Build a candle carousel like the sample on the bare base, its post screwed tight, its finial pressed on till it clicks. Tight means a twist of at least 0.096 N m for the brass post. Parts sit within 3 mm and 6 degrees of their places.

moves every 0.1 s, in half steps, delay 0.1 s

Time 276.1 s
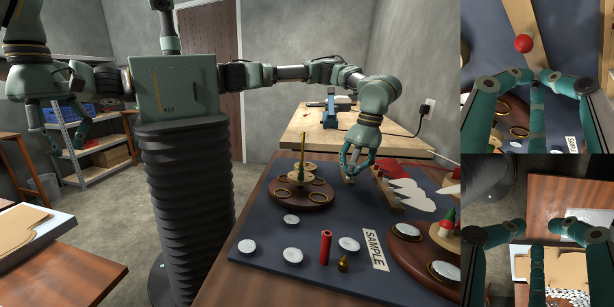C520 R414528348500600500427500431031t500477646i520512647m480512646e344478357 L589574396483598503597517485009t500512646i511493646m489494646e594501463

L469444491498502501500
L438442477500506504500
L411444463501512506500
L386450453503516510500e497478430
L375456450503518510500e494476420
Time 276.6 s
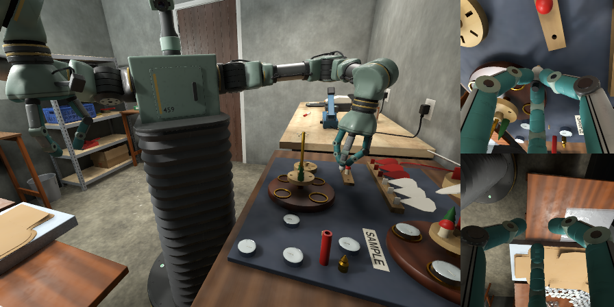C520 R414528348500600500427500431031t500477646i520512647m480512646e344478357 L579564392481598503596519482009t500512646i511493646m489494646e594498461

L378464451503518510500
L388472457502516508500
L411484468
L436494478
L465500488
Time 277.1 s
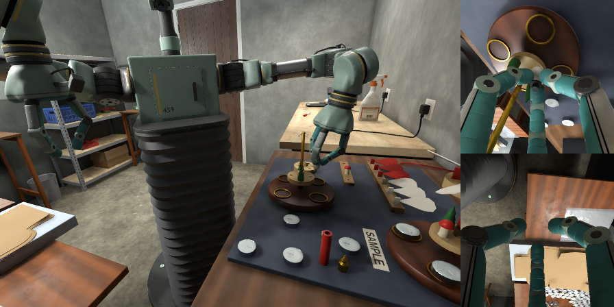C520 R413528348500600500427500431031t500477646i520512647m480512646e344478357 L556558382476597507593525472009t500511646i511493646m489494646e593494446

hold
L496498500
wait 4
L502498504
hold
hold
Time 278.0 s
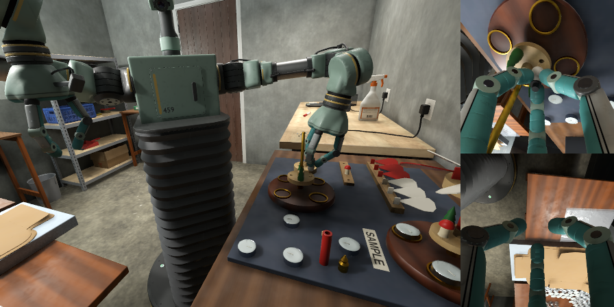C520 R413528348500600500427500431031t500477646i520512647m480512646e344478357 L553558381476597507593525472009t500511646i511493646m489494646e592495443

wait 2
L498506501
L500512500
L500518500
L500516500
L498516501
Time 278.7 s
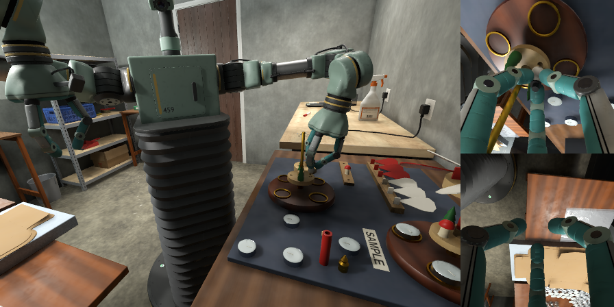C520 R413528348500600500427500431031t500477646i520512647m480512646e344478357 L553560381476597507593525472009t500511646i511493646m489494646e592495443

L498512501
L499508503
hold
hold
hold
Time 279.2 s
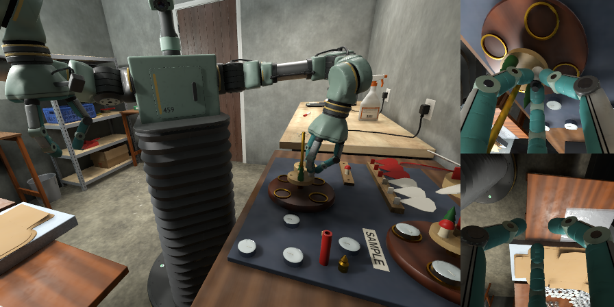C520 R413528348500600500427500431031t500477646i520512647m480512646e344478357 L553563381476597507593525472009t500511646i511493646m489494646e592497443

Lt500496498i496502498m504502498
L498496501t500499499i499501499m501501499
Lt500501500i501500500m499500500
Lt500502500i502499500m498499500
Lt500503500i503498500m497498500
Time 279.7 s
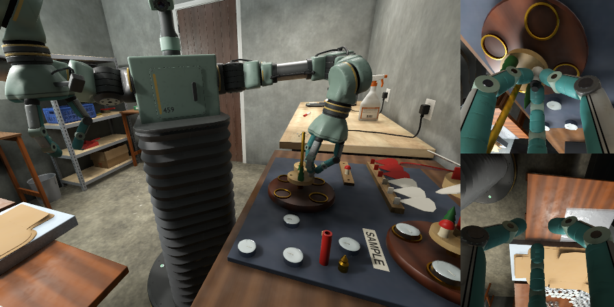C520 R413528348500600500427500431031t500477646i520512647m480512646e344478357 L553563381476597507593525472011t500512646i512493646m488493646e592497443

Lt500504500i504498500m496498500
Lt500507500i504497500m495497500
hold
hold
hold
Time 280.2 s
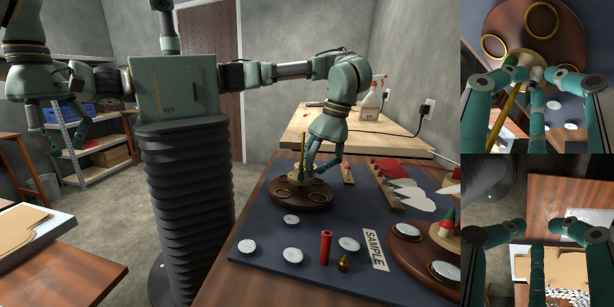C520 R413528348500600500427500431031t500477646i520512647m480512646e344478357 L553563381476597507593525472023t500519646i517490646m483490646e592497442

hold
L499496503
L499492503i501500500
L501480502
L508466503t500503500i503499500m497498500
L528454511
L552452524t500503500
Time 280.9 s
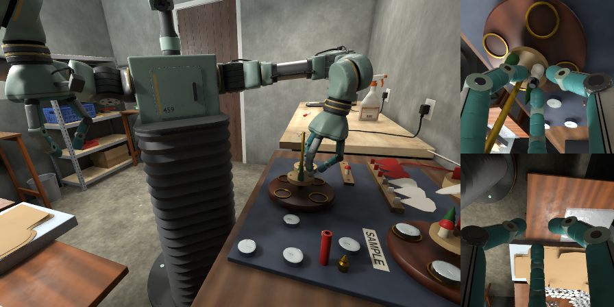C520 R413528348500600500427500431031t500477646i520512647m480512646e344478357 L554560381476597507593525472026t500521646i518489646m482490646e592496443

L583474546500502496500
L605502569499502494500
L619530584498504492500
L622544590497502490500
L616550588497502490500
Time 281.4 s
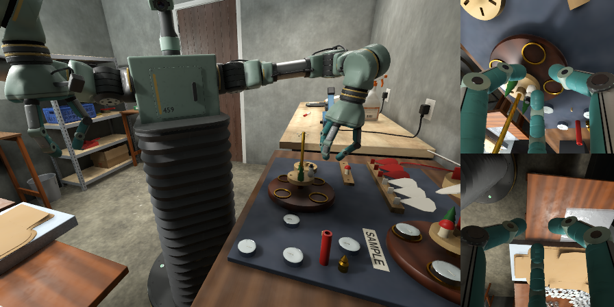C520 R413528348500600500427500431031t500477646i520512647m480512646e344478357 L570557390478597507593523471032t500524646i520488646m479488646e594495456

L606550580498502492500
L582544562
L557534543
L530520525
hold
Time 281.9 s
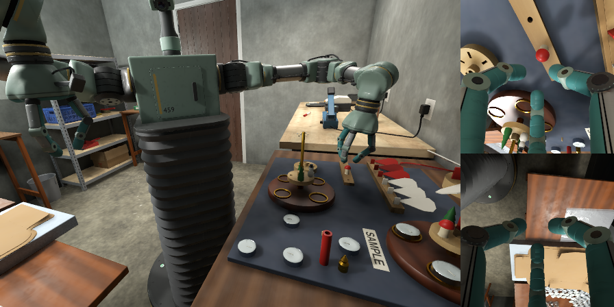C520 R414528348500600500427500431031t500477646i520512647m480512646e344478357 L591567405482598505593518469032t500524646i520488646m479488646e594500471

L502502504499500498500
L498498501
hold
hold
hold
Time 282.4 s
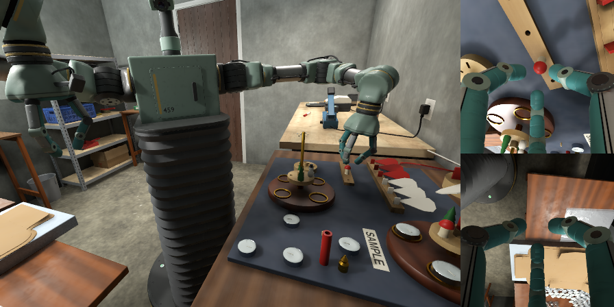C520 R414528348500600500427500431031t500477646i520512647m480512646e344478357 L593569406483598505593518469032t500524646i520488646m479488646e593500473

hold
L496496500
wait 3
L499512503
L501528502
L501540502
L501538502
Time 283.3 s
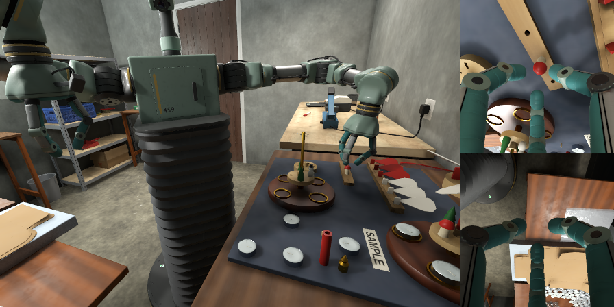C520 R413528348500600500427500431031t500477646i520512647m480512646e344478357 L593570406483598505593518469032t500524646i520488646m479488646e593501472

L498524501
hold
L498500501
Lt500496500i497501500m503502500
Lt500495500i497502500m504502500
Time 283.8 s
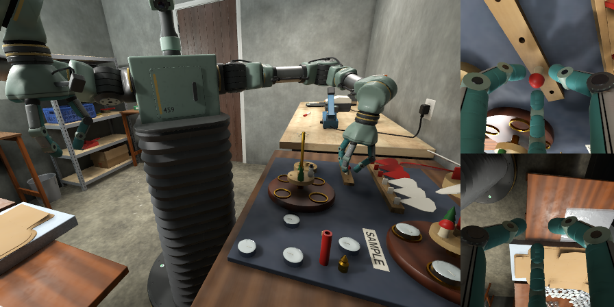C520 R414528348500600500427500431031t500477646i520512647m480512646e344478357 L593576406483598505593518469032t500524646i520488646m479488646e594502471

L498498501
Lt500495500i497502500m504502500
Lt500495500i497502500m504502500
Li497502500m504502500
Lt500495500i496502500m504502500
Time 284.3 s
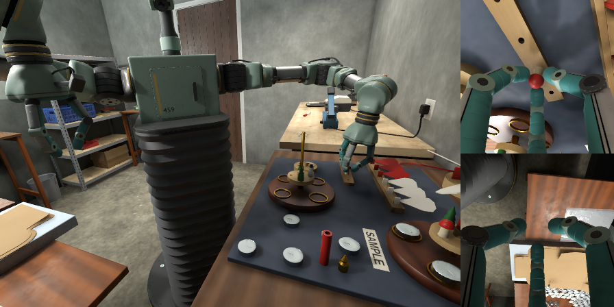C520 R414528348500600500427500431031t500477646i520512647m480512646e344478357 L593576406483598505593518469019t500516646i516491646m485491646e594502471

Lt500495500m504503500
Lt500498499i497501499m503502499
Lt500496497i493504496m507504496
hold
Li494504497
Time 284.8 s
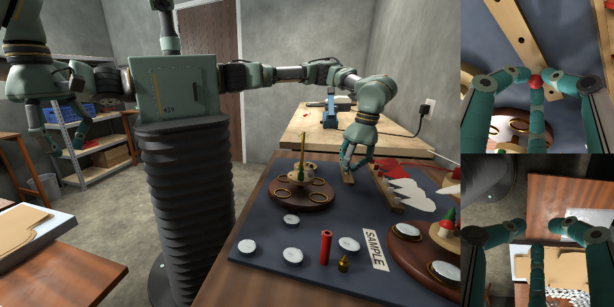C520 R414528348500600500427500431031t500477646i520512647m480512646e344478357 L593576406483598505593518469015t500514646i514492646m486492647e594502471

Li495503497
hold
hold
L498480501
L494464501499502498500
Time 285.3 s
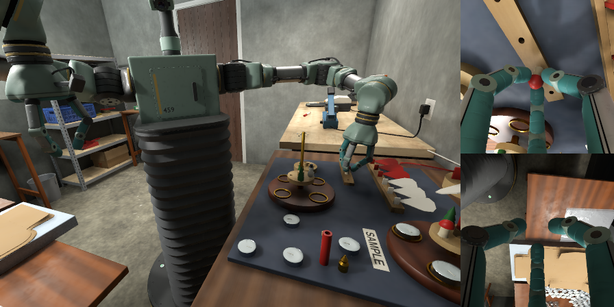C520 R414528348500600500427500431031t500477646i520512647m480512646e344478357 L593576406483598505593518469015t500514646i515492646m487492646e594502471

L479448497499506498500e500484500
L459440493497514499500
L431430487494536496500
L411420481488562495500
L405420479485588492500
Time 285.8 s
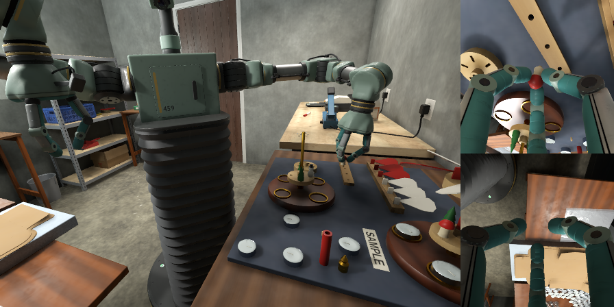C520 R414528348500600500427500431031t500477646i520512647m480512646e344477357 L586565405485599505589516458015t500514646i515492646m487492646e594499472

L413426480485602492500
L421434485487610491500e500468469
L427440487488612490500
L429442488490612489500
L429442486492612488500
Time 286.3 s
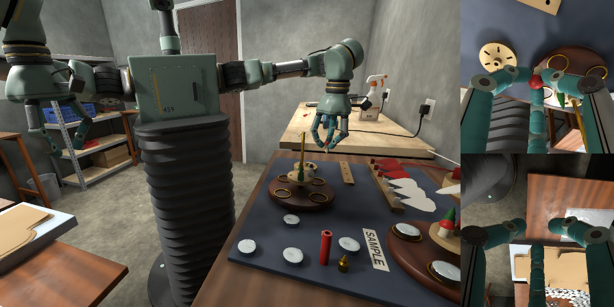C520 R413528348500600500427500431031t500477646i520512647m480512646e344478357 L569551401495600502538504407015t500514646i515492646m487492646e594494467

L428444484496612487500
L428446484497612486500
L427448482499612485500
L424452481502612486500e482436426
L421456480504612485500
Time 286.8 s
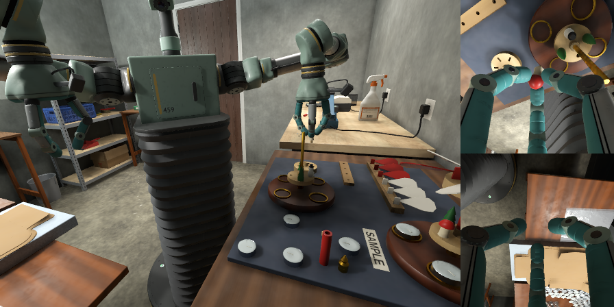C520 R413528348500600500427500431031t500477646i520512647m480512646e344478357 L555540397506600499460501409015t500514646i515492646m487492646e593485456

L421464479506612484500
L421480474509610482500
L423500471511610481500
L439534470514610482500
L457566472515608481500
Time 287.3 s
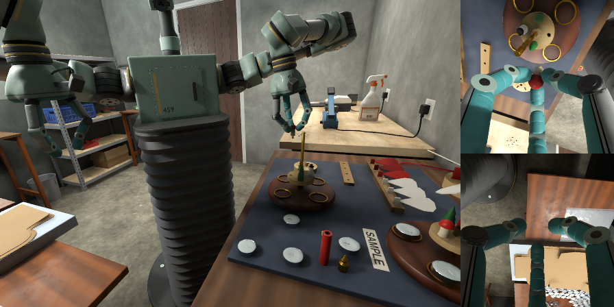C520 R413528348500600500427500431031t500477646i520512647m480512646e344477357 L539536391517598496407514466015t500514646i515492646m487492646e586472438

L482596477516596483500
L502610481514580487500
L514598489509554491500
L515574495505530496500
L511540499
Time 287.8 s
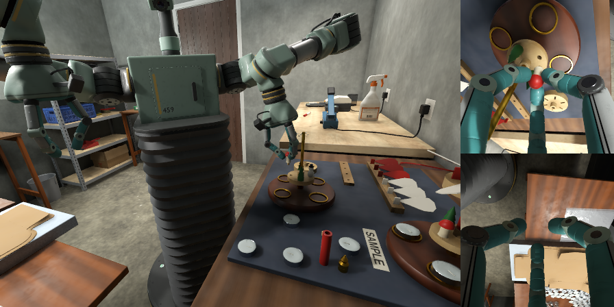C520 R413528348500600500427500431031t500477646i520512647m480512646e344478357 L537555386524597494406525525015t500514646i515492646m487492646e582476423

L504518500
hold
hold
hold
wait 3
L502498504
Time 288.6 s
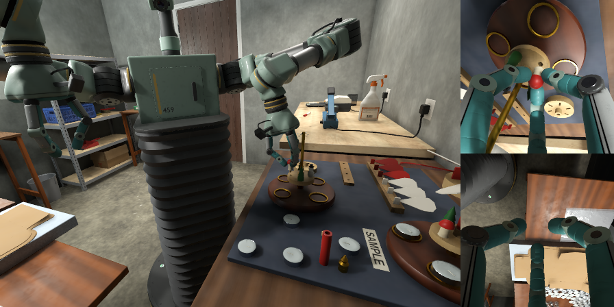C520 R413528348500600500427500431031t500477646i520512647m480512646e344478357 L538559386524597493407525528015t500514646i515492646m487492646e582479422

hold
L502498504
hold
hold
L502504504
L504512503
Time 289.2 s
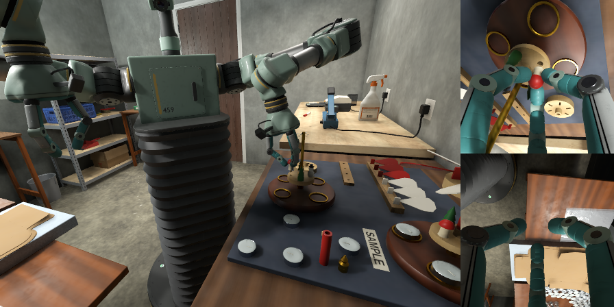C520 R413528348500600500427500431031t500477646i520512647m480512646e344478357 L538559386524597493407525528015t500514646i515492646m487492646e583479422

L504516503
L504516503
L502514504
L501512502
L501508502
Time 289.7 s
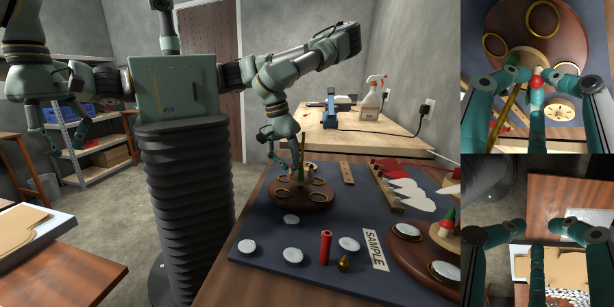C520 R413528348500600500427500431031t500477646i520512647m480512646e344478357 L539562386524597493407525528015t500514646i515492646m487492646e583481422

hold
hold
L499498503
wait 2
L500498504499508498500
L501498506499514498500t500497499i496502499m505503498
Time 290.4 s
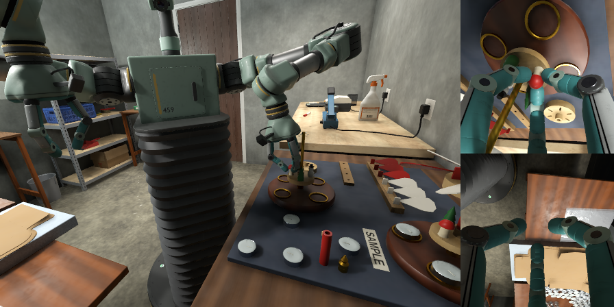C520 R413528348500600500427500431031t500477646i520512647m480512646e344478357 L539563386524597493407525528015t500514646i515492646m487492646e583482422

L501496506500514500500t500499499i499501499m502501499
Lt500501500i501500500m499500500
Lt500502500i502499500m498499500
Lt500503500i503498500m497498500
Lt500504500i504498500m496498500
